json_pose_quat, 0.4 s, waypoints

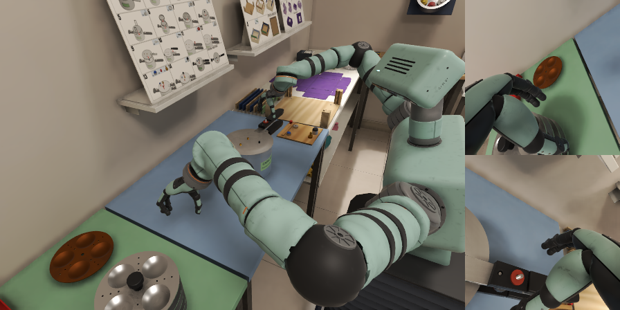R 603 -234 196, 0 0 -100, 87 -49 0, 81, tips 13 -10 103, 20 89 104, 5 90 105. L 542 385 217, 0 1 -100, -91 -41 0, 59, tips 12 -4 104, 18 -75 105, 3 -76 105. Base. Camera 180 709 685, 45 -70 -56, -86 -51 -5
{"right": {"position": [0.603, -0.234, 0.196], "rotation": [0.001, -0.864, -0.503, -0.002], "gripper": 0.081, "thumb": [0.013, -0.010, 0.103], "index": [0.020, 0.089, 0.104], "middle": [0.005, 0.090, 0.105]}, "left": {"position": [0.542, 0.385, 0.217], "rotation": [0.003, -0.841, 0.541, 0.001], "gripper": 0.059, "thumb": [0.012, -0.004, 0.104], "index": [0.018, -0.075, 0.105], "middle": [0.003, -0.076, 0.105]}, "base": [0.000, 0.000, 0.000]}

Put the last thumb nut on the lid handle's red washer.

{"right": {"position": [0.590, -0.303, 0.192], "rotation": [0.001, -0.912, -0.410, -0.001], "gripper": 0.054, "thumb": [0.013, 0.009, 0.105], "index": [0.020, 0.072, 0.106], "middle": [0.005, 0.074, 0.105]}, "left": {"thumb": [0.012, -0.003, 0.104], "index": [0.018, -0.076, 0.105]}}
